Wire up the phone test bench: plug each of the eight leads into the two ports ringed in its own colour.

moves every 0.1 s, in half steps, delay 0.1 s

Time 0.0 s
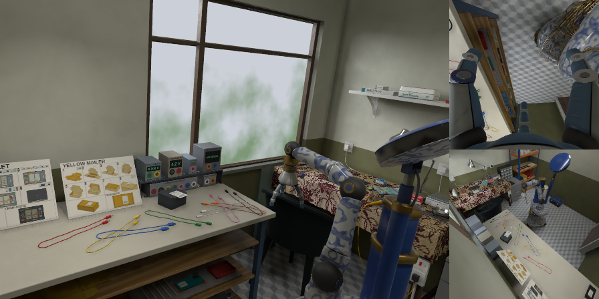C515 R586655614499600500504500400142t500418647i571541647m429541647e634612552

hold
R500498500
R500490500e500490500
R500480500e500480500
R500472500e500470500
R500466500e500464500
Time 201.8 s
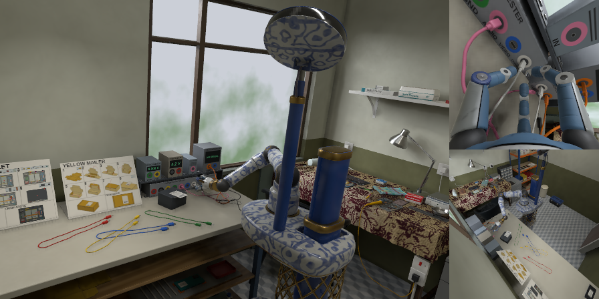C515 R480690738445531577561453563030t500477646i519512646m480512646e578622696

R554458432
R556460429
R555462431
R549464436
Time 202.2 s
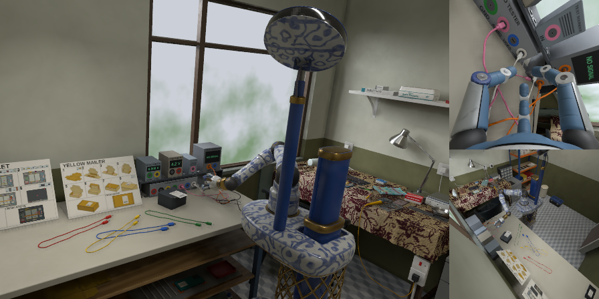C515 R489683726444531577561453563030t500477646i519512646m480512646e587614696

R542470446e528480494
R531478460
R520486475
R508494489
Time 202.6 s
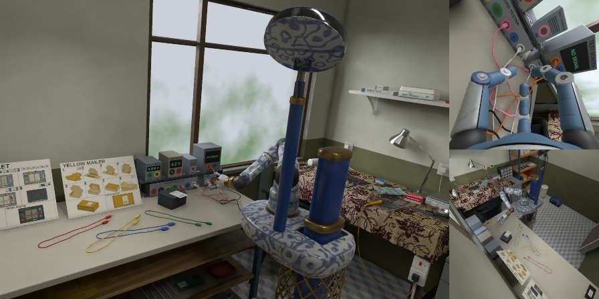C515 R500675712444531577561453563030t500477646i519512646m480512646e593609694

R503498497
hold
hold
Rt500496502i504502502m496502502
Rt500474505i523513505m477513505
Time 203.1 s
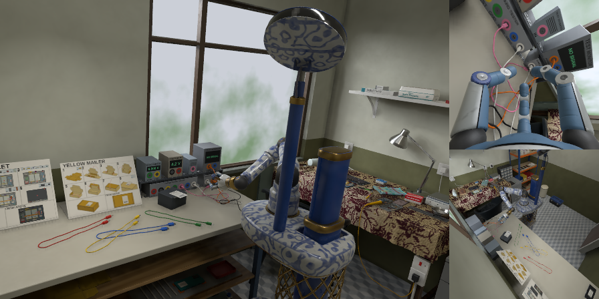C515 R501675710445531577562453563030t500477646i520512646m480512646e594609694

Rt500443499i551529499m450529499
Rt500429484i564537485m436537484
Rt500442476i554531477m447531477
Rt500470482
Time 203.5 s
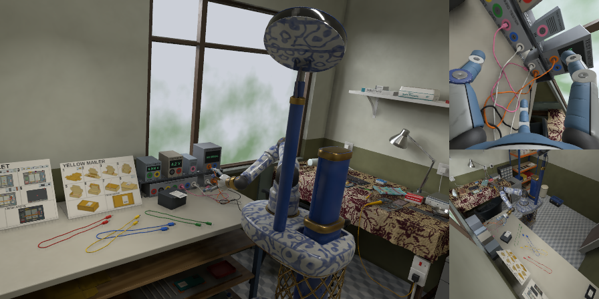C515 R501675710445531577562453563142t500412642i574543644m425543644e593609694

hold
hold
Rt500494494
Rt500506504i499499500m502499501
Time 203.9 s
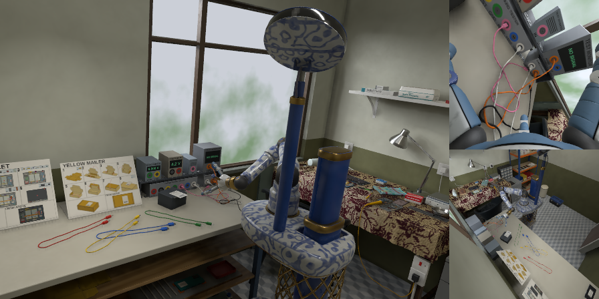C515 R501675710445531577562453563142t500393629i595555629m406554630e593609694

R492494503497496500500t500510508i493496505m507496505
R482486507493492499500t500508506i489494508m511494508
R469474514487486499500t500505504i490494507m505497503
R456466518482480499500t500503503i496498503m503498503
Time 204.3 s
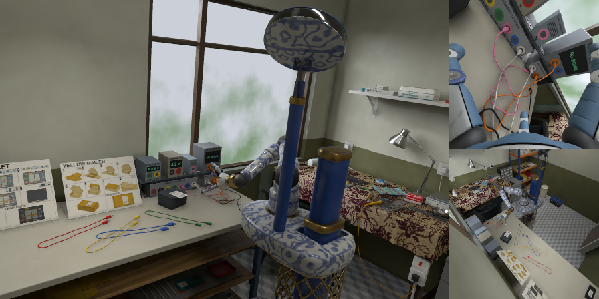C515 R499673711443533575560454566142t500401635i589551633m412551634e594606694

R445458521476476496500i497498502m503498502
R441454523475474494500t500502501i495497503m506497504
R438452523475472494500t500501500i498499501m502499501
R438454523475470492500
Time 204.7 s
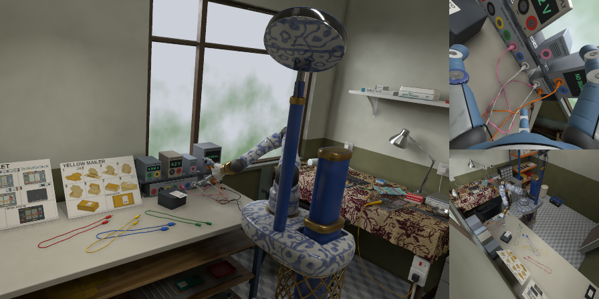C515 R486665716432547556545465583142t500405638i582547639m418547638e596592689

R441460511476470487500
R443466500475472483500
R449476489477476480500
R452480477480476477500i501500500
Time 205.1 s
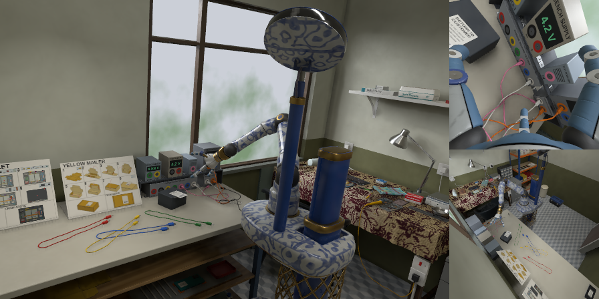C515 R473658717429562532523478595142t500405638i582547638m418548638e584574680

R455482466480478475500
R459484459483482472500
R465498453487484467500
R466510452489486466500
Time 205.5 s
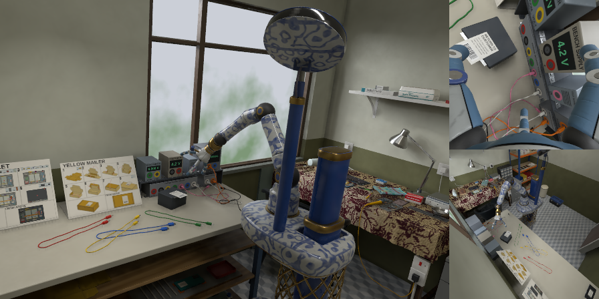C515 R465655710436576514507488599142t500405638i583548638m417548638e556560660

R465520451491492463500
R465526451496496462500
R466532452500500463500
R466540455501506465500
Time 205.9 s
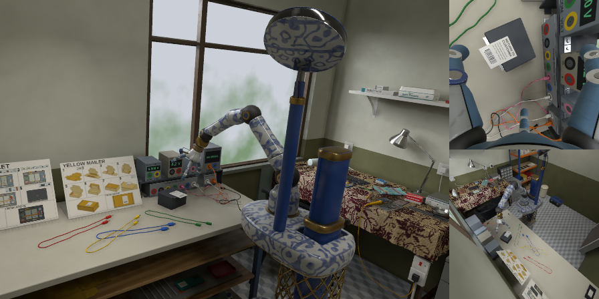C515 R457659698460592504497494600142t500405638i583547638m417548638e539563650

R469540460501508467500
R473536465501508470500
R480528472501508476500
R486520480501506484500
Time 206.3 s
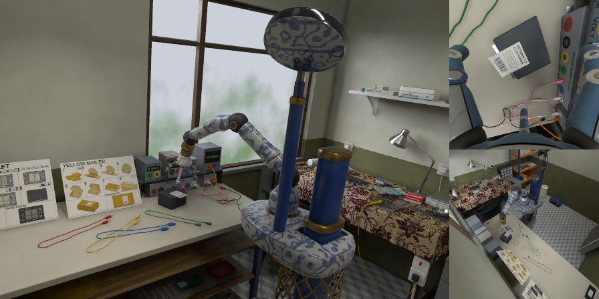C515 R452667690481598506501494600142t500405638i583547638m417548638e523573642

R493510490
hold
R501500499500500500500
hold
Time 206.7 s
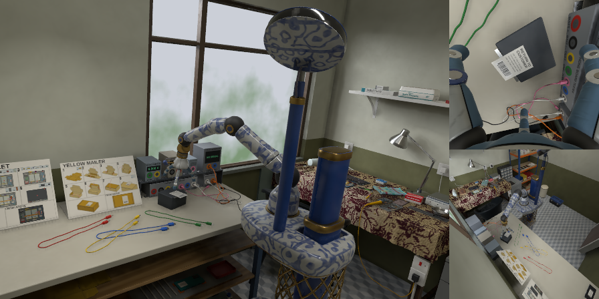C515 R450669688488599507503493600142t500405638i583547638m417548638e519577640

hold
hold
R496514504t500502502i498499502m502499502
R490530507t500505503i492496505m507496504
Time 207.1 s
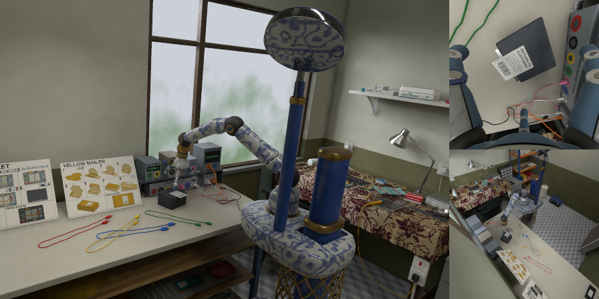C515 R450670688488599507503493600142t500405638i583547638m417548638e519577640

R486540509t500501501i498499502m501499501
R487542507t500503501i496498502m503498502
R490540507500500500500t500507503i491495504m508495504
R494536506t500499500i499499501m499500500
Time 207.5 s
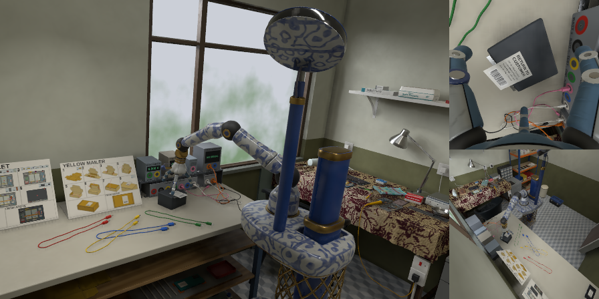C515 R447678689488599507503493600142t500409640i578545642m421545641e516583642

R497534503t500503501i495497502m504498502
R497536500t500497499i505503497m496502498
R496536501i505503497
R494534503t500500501i498499503m498501500
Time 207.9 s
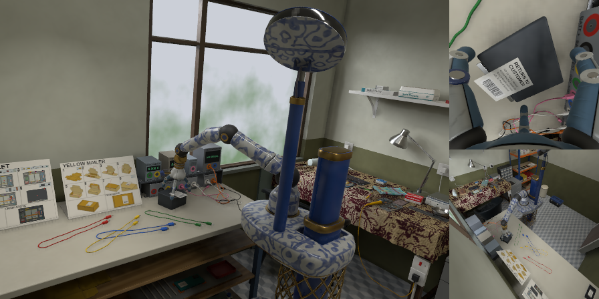C515 R446685690488599507503493600142t500411642i574543643m424544642e514588643

R492528506t500506504i499500502m505498504
R492522506i496498503m504498503
R496514504t500502501i496498502m504498503
R500510506t500505502i494496503m504498502
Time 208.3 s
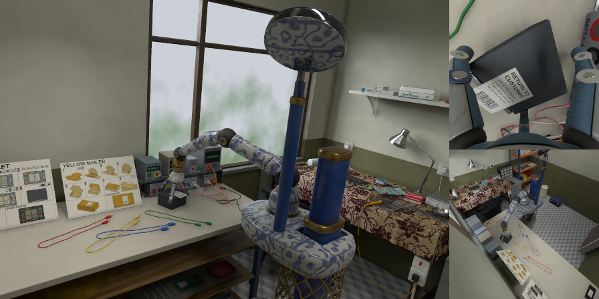C515 R444691690488599506503494600142t500409642i575543644m425543644e512593645

Rt500509504i491495504m507496503
Rt500509504
Ri495497502
hold
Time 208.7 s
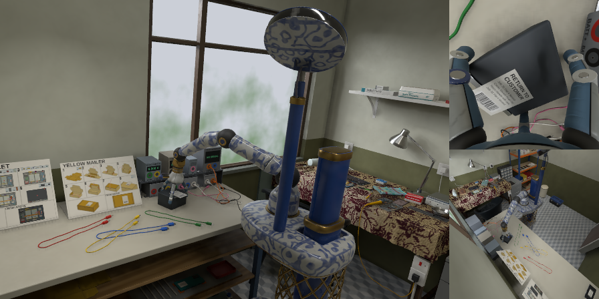C515 R444692690488599506503495600142t500410642i567539648m431540647e512594645

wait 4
Rt500508504i498499501m502499501
Rt500509504i497498501m503498501
Rt500510504i496498501m504497501
Rt500511505i495497501m505497502
Rt500512505i495497501m505497502
Rt500512505i495497501m505497502
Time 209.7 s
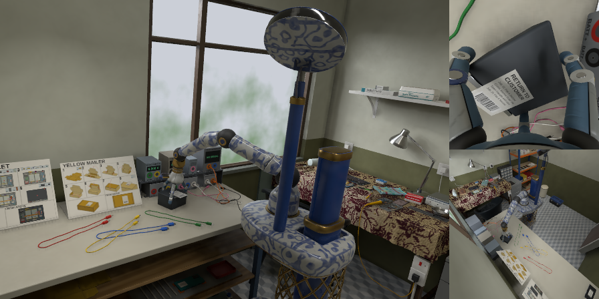C515 R444692690488599506503494600141t500411642i561535650m435538648e512594645

Rt500514505i495497501m506496502
Ri495497501m507494502
Rt500514506i494497502m509493503
R503496508t500515506i493496502m510492503
R503484508t500516507i492495502m510492503
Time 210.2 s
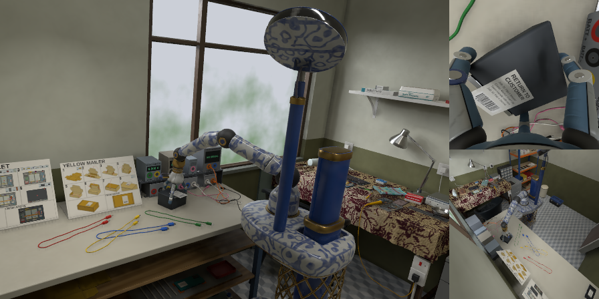C515 R444692690488599506503494600135t500412642i557533651m437537648e512594645

R504472504t500518507i491494502m510491503
R510460496t500518506i490493501m511490503
R520462480i489493501m513487503
R534472458t500512503i485491501m514485503
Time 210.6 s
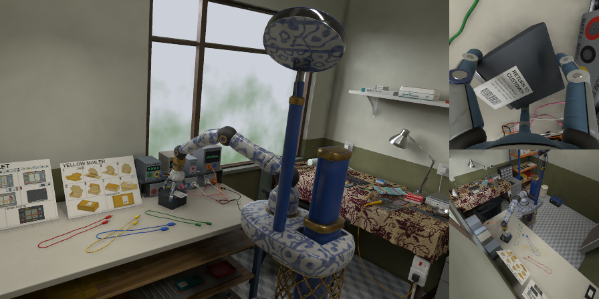C515 R445688689488599507503493600128t500420646i557532651m440539649e513591644

R542476441500500500500t500514503m516487503
R545468432t500515503i484490501m518486503
R544470431i484489501m520486503
R547478431t500516504i483489501m521484503
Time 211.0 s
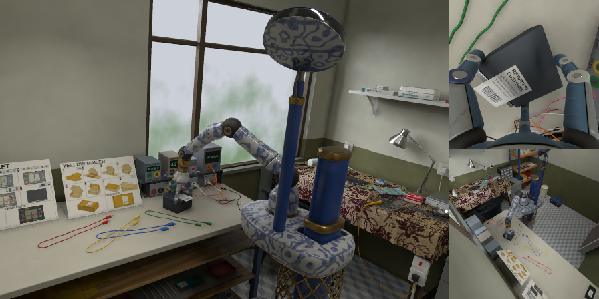C515 R454685677488599508504493600125t500423647i553531652m439539649e517579637

R549488431t500515504i484490501m522481503
R551492426497500494500t500526502i476485495m531472500
R554492424497502494500t500526501i475482494m533470499
R555492428499508496500t500526501i474481494m535468499
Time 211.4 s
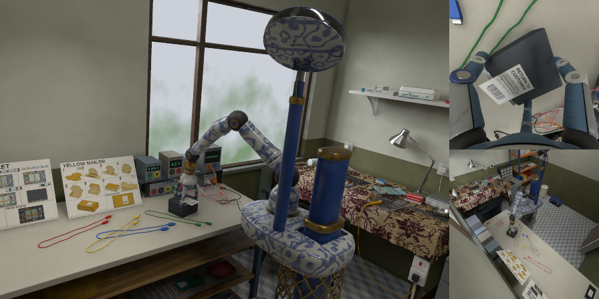C515 R463684664487599508505493600119t500429649i548531651m441545648e522569629

R551492446499514496500t500526501i472480494m537467499
R542492469499520496500t500528501i470481494m537466499
R533490487500524497500
R525490503500524497500t500532502i467482494m538466498
